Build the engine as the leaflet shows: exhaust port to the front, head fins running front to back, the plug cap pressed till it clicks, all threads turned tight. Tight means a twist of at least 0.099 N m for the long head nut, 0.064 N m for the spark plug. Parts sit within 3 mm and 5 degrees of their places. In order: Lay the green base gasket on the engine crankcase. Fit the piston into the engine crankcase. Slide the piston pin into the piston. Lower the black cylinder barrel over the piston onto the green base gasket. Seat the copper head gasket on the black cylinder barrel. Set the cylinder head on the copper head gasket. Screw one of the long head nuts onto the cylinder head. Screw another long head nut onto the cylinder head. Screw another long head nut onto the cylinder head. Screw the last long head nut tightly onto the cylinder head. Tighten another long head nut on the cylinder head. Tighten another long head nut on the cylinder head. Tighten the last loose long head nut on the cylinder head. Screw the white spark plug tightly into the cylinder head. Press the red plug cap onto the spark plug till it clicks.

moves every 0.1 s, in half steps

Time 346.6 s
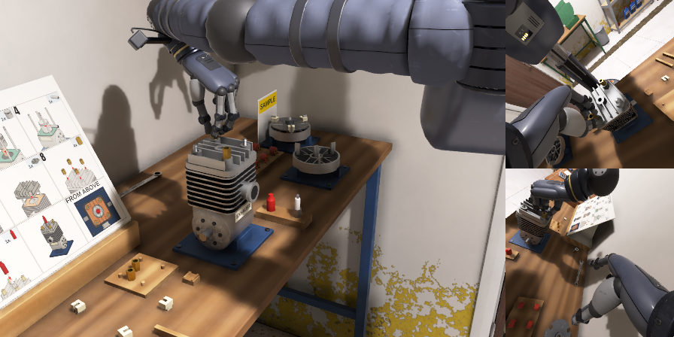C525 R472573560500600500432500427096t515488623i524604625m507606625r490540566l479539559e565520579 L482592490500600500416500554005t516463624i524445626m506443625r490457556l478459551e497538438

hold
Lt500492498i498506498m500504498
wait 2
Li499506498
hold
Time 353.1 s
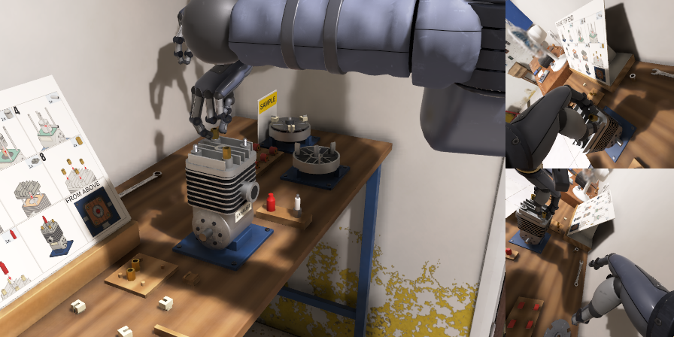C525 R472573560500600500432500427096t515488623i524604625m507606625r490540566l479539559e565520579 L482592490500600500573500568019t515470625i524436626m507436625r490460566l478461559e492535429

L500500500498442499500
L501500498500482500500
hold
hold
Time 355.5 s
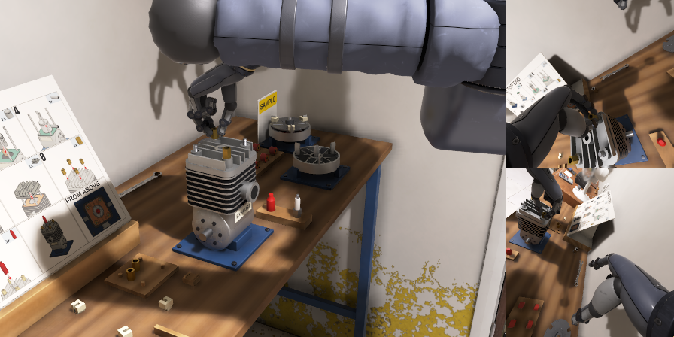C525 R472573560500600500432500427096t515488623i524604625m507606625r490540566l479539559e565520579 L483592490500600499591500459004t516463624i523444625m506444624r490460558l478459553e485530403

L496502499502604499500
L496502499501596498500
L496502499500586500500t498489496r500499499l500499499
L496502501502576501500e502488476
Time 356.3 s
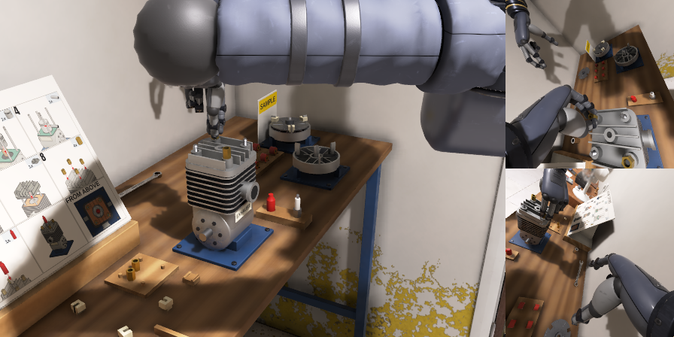C525 R472573560500600500432500427096t515488623i524604625m507606625r490540566l479539559e565520579 L483592489500600500490500400004t516463624i523444625m506444624r490457555l478458551e484532388

L495502503501574498500
L495502503500586500500
L497502503500598500500t497489497
L497502503501608498500
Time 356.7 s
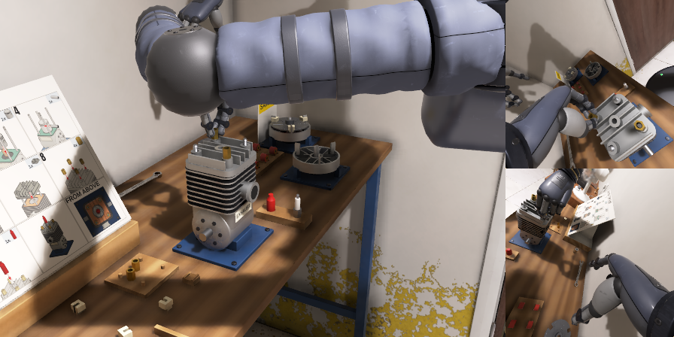C525 R473573560500600500432500427096t515488623i524604625m507606625r490540566l479539559e565519579 L482592490499600500433499425004t516463624i524443625m506444624r490457555l478458551e485542399

L499502504501612498500e516498618
L499504504498614499500
L499504504498616499500
L501502502498616499500e546474622
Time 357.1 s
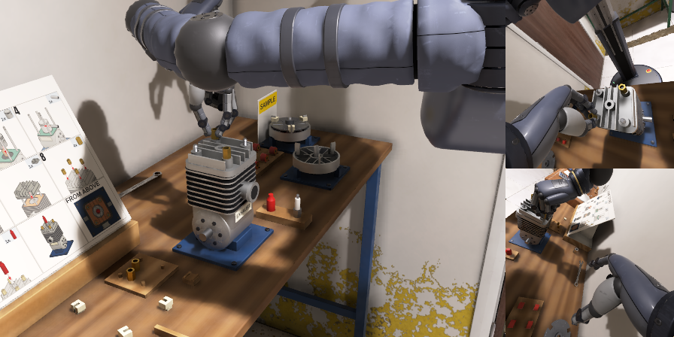C525 R472573560500600500432500427096t515488623i524604625m507606625r490540566l479539559e565519579 L482592490499600501400499500004t515462624i524443625m506443625r490457555l478458551e490542424

L501502502498612499500
L501502502498578499500e537476570
L502502501498532499500
hold
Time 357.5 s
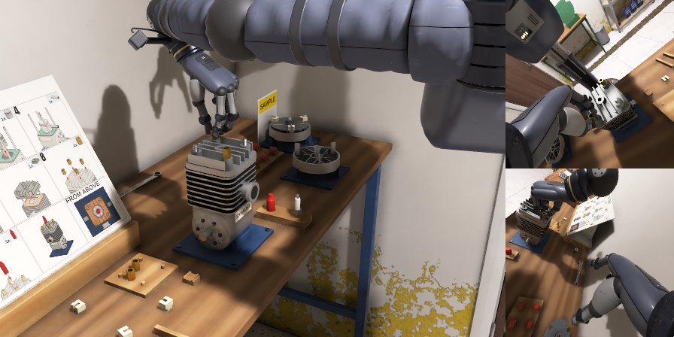C525 R472573560500600500432500427096t515488623i524604625m507606625r490540566l479539559e565519579 L482592490500600500415500553004t514462624i524443625m506443625r490457555l478458551e497537438

hold
hold
hold
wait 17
Lt499490496i499508497
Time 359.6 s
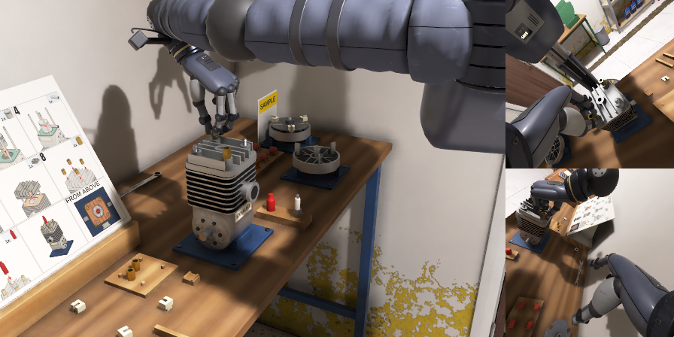C525 R472573560500600500432500427096t515488623i524604625m507606625r490540566l479539559e565520579 L482592490500600500415500553004t514462624i523444625m506443625r490457555l478458551e498537438

hold
hold
hold
hold
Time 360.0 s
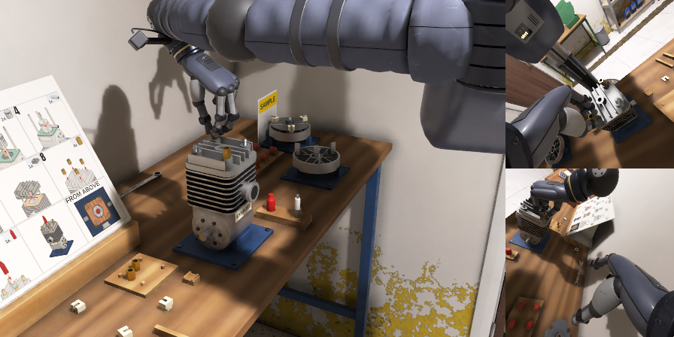C525 R472573560500600500432500427096t515488623i524604625m507606625r490540566l479539559e565520579 L482592490500600500415500553004t514463624i524445625m506443624r490457555l478458551e497538438

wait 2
Lt500491497i498505498m500503499
Lt500496499i499502499m500501500
Lt500501500i500499500m500499500
Lt500502500i500498500m500498500
Lt500503500i500497500m500497500
Lt500504500i500496500m500496500
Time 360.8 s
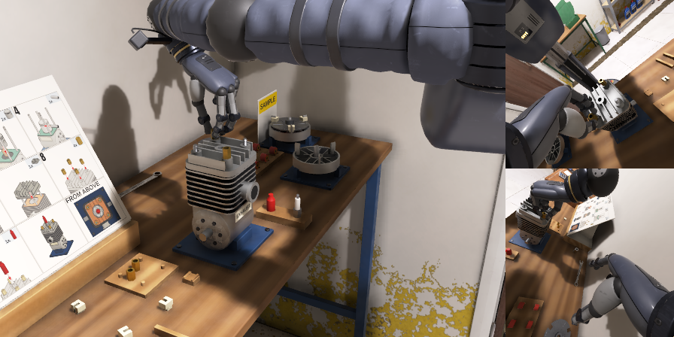C525 R472573560500600500432500427096t515488623i524604625m507606625r490540566l479539559e565520579 L482592490500600500415500553010t514466624i524441625m506440625r490457555l478458551e497537438

Lt500504500i500494500m500495500r500502504l501502503
Lt501503500m500497500l500501503
Lt501502500r500502507l501502506
Lr500500504l500501504
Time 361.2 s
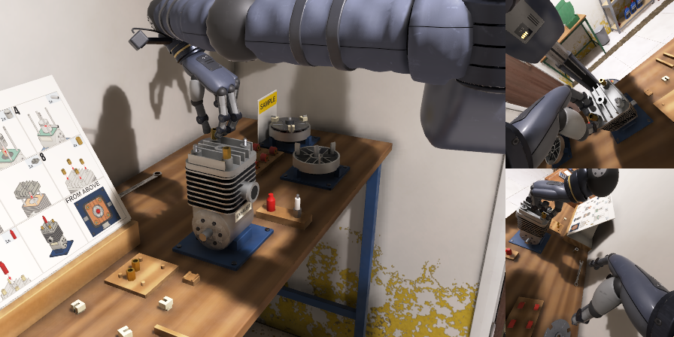C525 R472573560500600500432500427096t515488623i524604625m507606625r490540566l479539559e565520579 L482592490500600500415500553018t515469624i524436625m506437625r490459561l478460556e498538438

L500502500500498500500m501500500r500500502
L500502500500462500500r500500502l500500502
L500502500500416500500i499500500
L497502497500392500500r500500502l501500502e451506398
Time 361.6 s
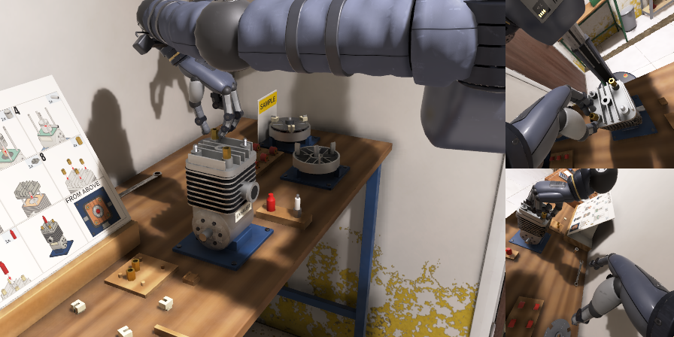C525 R473574560500600500432500427096t515488623i524604625m507606625r490540566l479539559e565520579 L482592491499600499401499516018t515470624i524436625m507437625r490459564l478460558e494539432

L497502495502386501500r500500502
L499500496502384499500
L501498498502382499500r500501501e471498370
L502500499502384501500
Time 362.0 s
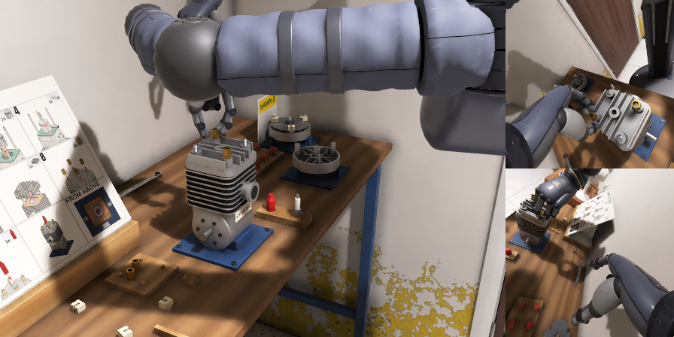C525 R472573560500600500432500427096t515488623i524604625m507606625r490540566l479539559e565520579 L482592490499600499423499436018t515470624i523436625m507437625r490460566l479460559e485541406

L502500499502388501500e490464398
Re500500500 L502502499502402499500e495444424
L502500499504420499500
L502502499502430501500
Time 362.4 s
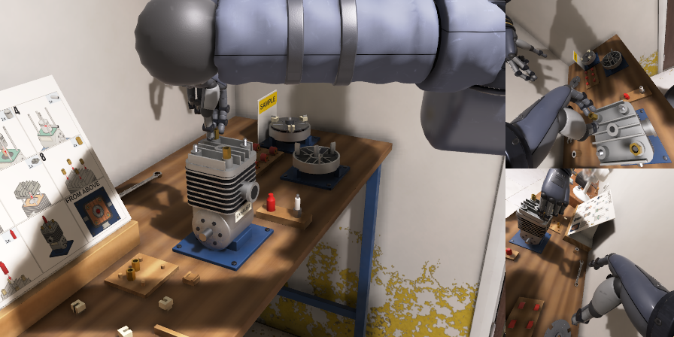C525 R472573560500600500432500427096t515488623i524604625m507606625r490540566l479539559e565520579 L482592490500600500480500402018t515470624i523436625m507437625r490460566l479460559e484532390

L501500502502432501500e506424493
L502502501501436498500
L502502499501438498500e503474503
L502502499500438500500e497522495
